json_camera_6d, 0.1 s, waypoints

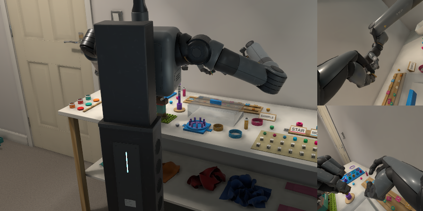R 317 -177 1742, -78 55 31, 0 -50 87, 10, tips 17 28 108, 26 65 109, 6 44 75, -13 40 66. L 262 -173 1692, 59 62 52, -75 66 5, 0, tips 16 -35 123, 24 -54 125, 6 -45 64, -14 -43 56. Base. Camera 725, -3 -93 -38
{"right": {"position": [0.317, -0.177, 1.742], "rotation": [-0.629, -0.674, -0.387, -0.003, -0.496, 0.868], "gripper": 0.010, "thumb": [0.017, 0.028, 0.108], "index": [0.026, 0.065, 0.109], "middle": [0.006, 0.044, 0.075], "ring": [-0.013, 0.040, 0.066]}, "left": {"position": [0.262, -0.173, 1.692], "rotation": [0.314, 0.421, -0.851, -0.748, 0.662, 0.052], "gripper": 0.000, "thumb": [0.016, -0.035, 0.123], "index": [0.024, -0.054, 0.125], "middle": [0.006, -0.045, 0.064], "ring": [-0.014, -0.043, 0.056]}, "base": [0.000, 0.000, 0.000]}

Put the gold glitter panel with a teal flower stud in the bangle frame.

{"right": {"position": [0.303, -0.148, 1.796], "rotation": [-0.824, -0.485, -0.293, -0.039, -0.467, 0.883], "gripper": 0.011, "thumb": [0.017, 0.027, 0.108], "index": [0.025, 0.064, 0.110], "middle": [0.006, 0.044, 0.075], "ring": [-0.013, 0.040, 0.066]}, "left": {"position": [0.241, -0.107, 1.637], "rotation": [0.092, 0.438, -0.894, -0.879, 0.458, 0.134], "gripper": 0.000, "thumb": [0.018, -0.045, 0.120], "index": [0.023, -0.044, 0.120], "middle": [0.006, -0.045, 0.064], "ring": [-0.013, -0.042, 0.056]}, "base": [0.000, 0.000, 0.001]}
